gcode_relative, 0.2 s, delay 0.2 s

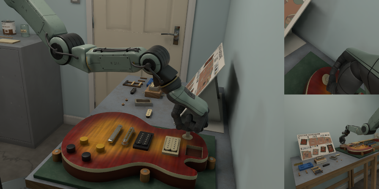R 508 -637 76, 0 -1 -100, 71 -70 1, 0, tips 22 47 127, 26 61 129, 8 52 79, -14 50 71. Base. Camera 8 -1155 498, 48 79 -39, 86 -50 5

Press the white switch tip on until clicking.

G91 G1 X-0.7 Y0.9 Z14.3 A-2.2 B-1.4 C0.0 S0.0
M100 (thumb) -0.7 -3.5 2.7
M100 (index) -1.2 4.7 3.5
M100 (middle) 0.0 0.0 0.9
